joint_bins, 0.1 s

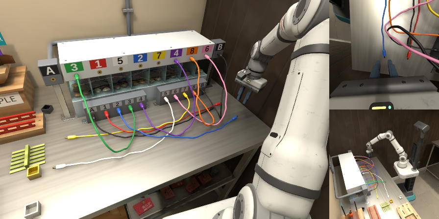R joints 32 31 97 0 52 34, 525 -296 128, 0 0 -100, 92 40 0, 21. Torso joints 508. Base. Camera -1 259 615, 71 -25 -65, -28 -96 7

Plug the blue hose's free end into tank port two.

128 134 130 128 120 128 49 128 128 128 128
